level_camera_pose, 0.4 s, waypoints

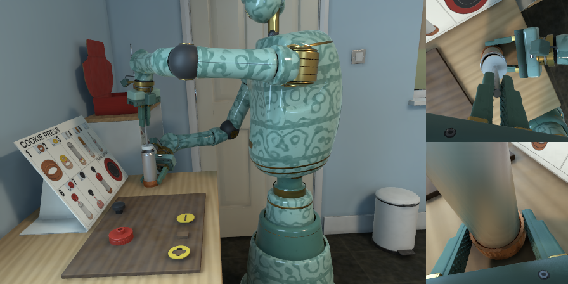R -256 414 1091, -28 46 -84, -95 1 32, 58. L -257 193 1089, -13 98 13, 65 -2 76, 9. Base. Camera 431, -1 25 97, 100 5 0
R436604523472546416405501532058 L436548522487598513565498576009 B500500500

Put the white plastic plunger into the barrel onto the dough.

R436604523472546416405502532048 L435552522487598513565498576008
